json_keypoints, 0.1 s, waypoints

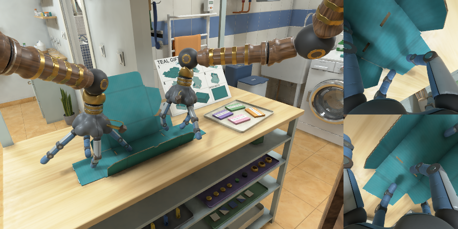R 618 -143 911, 1 24 -97, 100 -2 1, 195, tips 0 -144 158, 47 0 179, 0 111 178, -30 0 179. L 646 216 891, 2 24 -97, -100 4 -1, 50, tips 0 35 179, 146 0 158, 0 -35 179, -146 0 157. Base. Camera -68 329 1377, 75 -49 -44, -57 -82 -4
{"right": {"points": [616.4, -171.6, 1027.3, 509.9, -141.0, 910.1, 725.3, -144.5, 911.5], "thumb": [0.0, -144.4, 158.0], "index": [47.0, -0.1, 178.8], "middle": [-0.5, 111.2, 178.1], "ring": [-30.0, 0.0, 178.9]}, "left": {"points": [643.2, 187.5, 1007.2, 610.6, 217.4, 890.3, 680.4, 214.7, 891.0], "thumb": [0.0, 34.6, 178.8], "index": [145.8, 0.0, 157.8], "middle": [-0.3, -34.9, 179.1], "ring": [-146.2, 0.0, 157.2]}, "base": [0.0, 0.0, 0.000]}

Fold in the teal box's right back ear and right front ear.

{"right": {"points": [612.8, -170.2, 1025.6, 506.0, -139.8, 909.0, 720.8, -142.5, 909.4], "thumb": [0.0, -150.4, 153.0], "index": [46.4, 0.6, 178.8], "middle": [-0.2, 111.0, 178.4], "ring": [-30.3, 0.0, 179.3]}, "left": {"points": [640.5, 181.6, 997.7, 607.5, 220.0, 883.4, 677.1, 216.0, 883.2], "thumb": [0.0, 34.7, 178.8], "index": [134.8, 3.0, 165.8], "middle": [-0.3, -35.1, 179.2]}, "base": [0.1, -0.3, 0.001]}
